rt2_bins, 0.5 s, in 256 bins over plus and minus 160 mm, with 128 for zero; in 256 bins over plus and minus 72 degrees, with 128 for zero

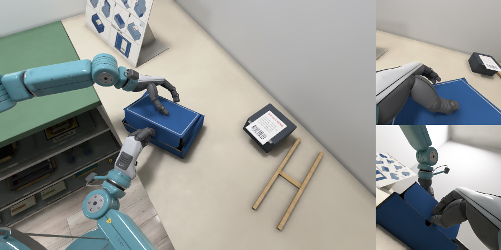R 517 47 89, 83 15 -54, 53 10 84, 5, tips 15 38 125, 21 57 126, 4 59 127. L 647 72 91, -4 -74 -67, -96 -17 24, 70, tips 30 -3 124, 21 -84 126, 4 -90 125. Base. Camera 362 -215 644, 41 30 -86, 62 -78 2

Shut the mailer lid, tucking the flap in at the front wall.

0 137 130 136 120 169 126 245 128 128 128 128 128 128 128 126 127 127 127 125 129 118 128 61 129 138 128 128 123 128 128 127 128 128 128 128
